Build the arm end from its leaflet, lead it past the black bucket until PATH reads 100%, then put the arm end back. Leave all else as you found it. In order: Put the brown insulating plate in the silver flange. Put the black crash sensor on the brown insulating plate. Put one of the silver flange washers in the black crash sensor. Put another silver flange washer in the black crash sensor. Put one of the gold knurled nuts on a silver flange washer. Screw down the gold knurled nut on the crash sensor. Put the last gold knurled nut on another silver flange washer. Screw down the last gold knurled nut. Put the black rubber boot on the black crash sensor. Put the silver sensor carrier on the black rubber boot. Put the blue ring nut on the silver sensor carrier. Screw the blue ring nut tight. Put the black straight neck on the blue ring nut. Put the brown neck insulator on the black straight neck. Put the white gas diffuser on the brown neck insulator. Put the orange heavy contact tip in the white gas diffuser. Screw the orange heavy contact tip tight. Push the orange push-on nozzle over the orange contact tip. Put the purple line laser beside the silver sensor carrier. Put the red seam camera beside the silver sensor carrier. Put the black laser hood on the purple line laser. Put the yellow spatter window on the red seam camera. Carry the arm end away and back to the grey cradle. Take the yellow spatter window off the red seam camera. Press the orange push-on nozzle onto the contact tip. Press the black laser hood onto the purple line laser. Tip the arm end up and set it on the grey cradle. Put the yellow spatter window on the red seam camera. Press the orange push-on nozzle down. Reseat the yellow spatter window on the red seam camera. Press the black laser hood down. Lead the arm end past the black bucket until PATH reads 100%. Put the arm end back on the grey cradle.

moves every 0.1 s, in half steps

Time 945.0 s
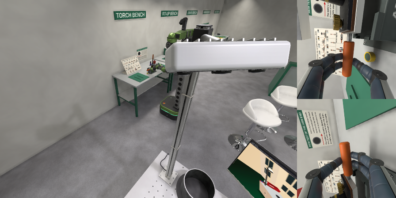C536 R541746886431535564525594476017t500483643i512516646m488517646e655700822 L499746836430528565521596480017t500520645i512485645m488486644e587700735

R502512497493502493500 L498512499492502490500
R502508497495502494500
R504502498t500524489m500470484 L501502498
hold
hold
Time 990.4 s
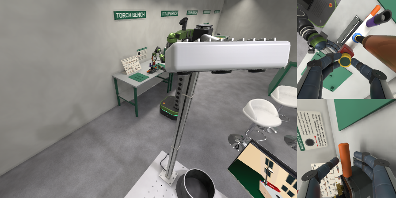C536 R541754886433540563529592472036t500473645i512526647m488526647e652700823 L529710875500600500400500508020t500517644i512480646m488480647e570679794

Lt500476488i500521491m500523490
Lt500480492i500517494m500520493
hold
Li500518493
Li500517493
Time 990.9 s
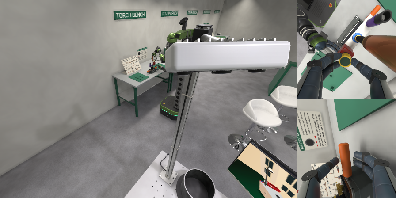C536 R541754886433540563529592472036t500473645i512526647m488526647e652700823 L529710875500600500400500508021t500518645i512480646m488480647e570679794

hold
hold
L501500496499498494500
L499500494498500492500
L498502496
L499504497499500494500
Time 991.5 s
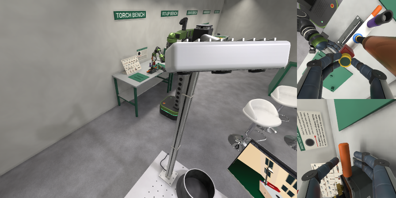C536 R541754886433540563529592472036t500473645i512526647m488526647e652700823 L529710875503600500400503507021t500518645i512481646m488480647e569678794

L501508498
L502510497
L502512497t500481492i500516494m500519493
L499514497
L499516497
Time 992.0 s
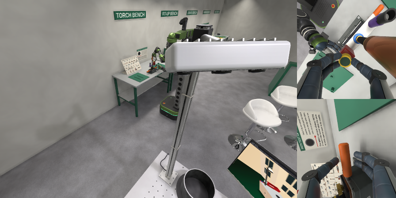C536 R541754886433540563529592472036t500473645i512526647m488526647e652700823 L529712875504600499400504507021t500518645i512481646m488480647e569678794

L499518497t500478490i500519492m500521491
L501516496t500476489i500520492m500523491
L502514497
L502514497
L501516496t500473487i500522490m500525489
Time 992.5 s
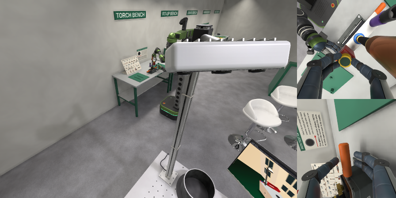C536 R541753886433540563529592472036t500473645i512526647m488526647e652700823 L529715875504600500400504507020t500518645i512481646m488480647e569679793

L501516496t500472486i500524490m500526489
hold
Lt500471486i500524490m500527489
Lt500471485m500527488
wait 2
L501510496
L501506496i500525489
L501502496
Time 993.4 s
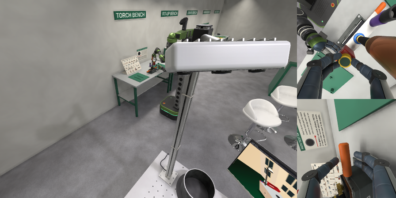C536 R541753886433540563529592472036t500473645i512526647m488526647e652700823 L529715875504600500400504507020t500517644i512481646m488480646e569679793

L501500496
L501498496
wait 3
Lt500476489i500521491m500523490
Lt500482493i500516494m500519493
Lt500488496i500512496m500514495
Lt500492499i500508498m500510497
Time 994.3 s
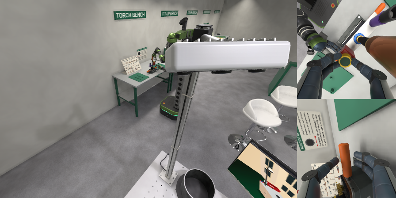C536 R541754886433540563529592472036t500473645i512526647m488526647e652700823 L529715875504600499400504507022t500519645i512480646m488480647e569679793

Lt500494499i500506498m500508497
Lt500495499i500505498m500507498
Lt500495499i500504499
Lt500496499i500504499m500506499
Li500503499m500505499
Lt500497499
Li500503499
Lm500505498
Lt500498500i500502500m500504499
L501496496
L501492496
L499488497
L499488497t500497499i500502499
hold
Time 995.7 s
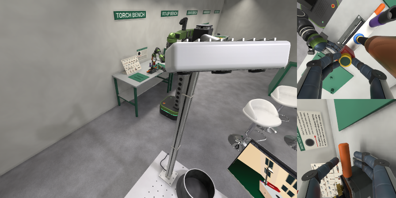C536 R541754886433540563529592472036t500473645i512526647m488526647e652700823 L529714875504600499400504507024t500520646i512479647m488478647e569679793

hold
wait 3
L502498497
L502500497
L505500496
hold
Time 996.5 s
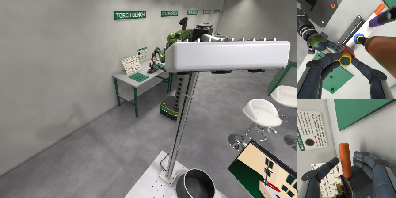C536 R541754886433540563529592472036t500473645i512526647m488526647e652700823 L529714875504600499400504507024t500520646i512480646m488478647e569679793

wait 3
L501500498
L499500497
L497500498
L494498498
hold
hold
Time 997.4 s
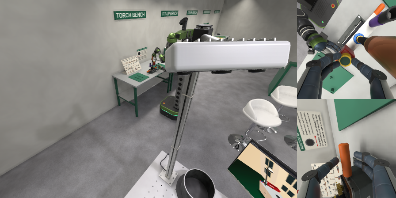C536 R541754886433540563529592472036t500473645i512526647m488526647e652700823 L529714875504600499400504507024t500520646i512479646m488478647e569679794

hold
L499498497t500498500i500501500m500503499
L502498497t500499500m500501500
Lt500501500i500499500m500499500
Lt500503500i500498500m500498500
Lt500504500i500496500m500497500
L502496497t500505500i500495500m500496500
L506474499t500508500i500494500m500494500
L513452499502502501500i500496500m500496499
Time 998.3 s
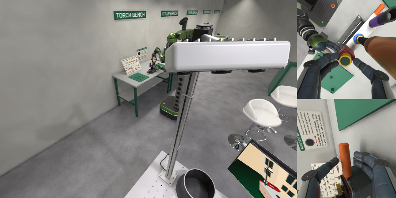C536 R541754886433540563529592472036t500473645i512526647m488526647e652700823 L529713875504600499400504507035t500526646i512474647m488473647e569679794

L539442486
L573446465i500499500
L600462443499504502500
L612474427499504502500
L598484405499504502500
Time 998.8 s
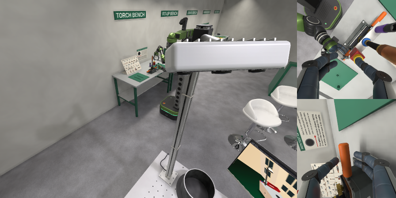C536 R541754886433540563529592472036t500473645i512526647m488526647e652700823 L542704869503600500400503509042t500530646i512471647m488471646e574683790

L569490387499504502500
L516494375
L470498372500504500500
L433500376
L412500381500504500500
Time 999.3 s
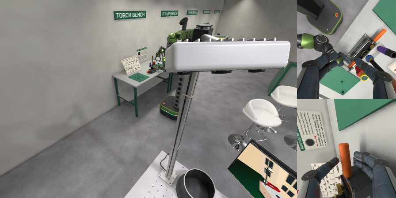C536 R541754886433540563529592472036t500473645i512526647m488526647e652700823 L545703847502600501401502512042t500530646i512471647m488471646e578692773

L396500404499504502500
L384502436
L378504486498504503500
L381506532
L392506561501504503500
